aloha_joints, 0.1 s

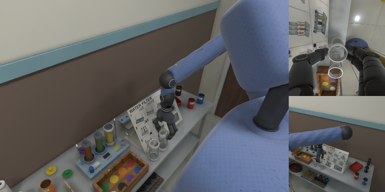R joints 106 43 -125 131 -64 -6 -23, 549 -222 995, -1 0 -100, -96 -27 1, 49, tips 0 -35 176, 15 35 178, -15 37 178. Torso joints 842. Base. Camera -23 325 1822, 67 -47 -58, -56 -83 2
[1.846, 0.750, -2.182, 2.283, -1.125, -0.107, -0.400, 0.32, 0.000, -0.035, 0.176, 0.015, 0.035, 0.178, -0.015, 0.037, 0.178, 0.842, 0.000, 0.000, 0.000]

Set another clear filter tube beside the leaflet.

[1.826, 0.749, -2.190, 2.276, -1.112, -0.133, -0.408, 0.22, 0.000, -0.021, 0.172, 0.015, 0.024, 0.176, -0.015, 0.023, 0.175, 0.842, 0.000, 0.000, 0.000]
